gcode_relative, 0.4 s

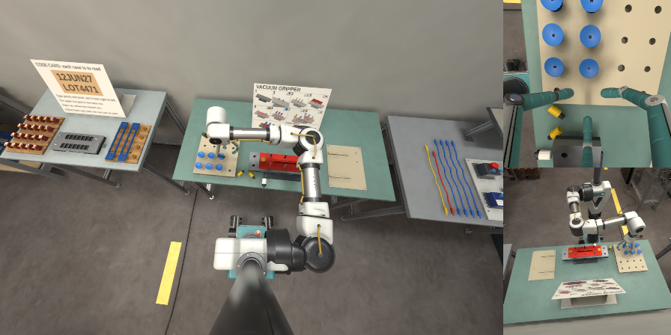R 514 139 117, -1 -1 -100, 84 -54 0, 49, tips 0 -31 199, 26 16 200, -27 16 199. Base. Camera 104 -3 955, 36 1 -93, 1 -100 0

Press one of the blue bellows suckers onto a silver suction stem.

G91 G1 X3.4 Y26.6 Z-20.8 A-0.3 B0.0 C-1.9 S49.4
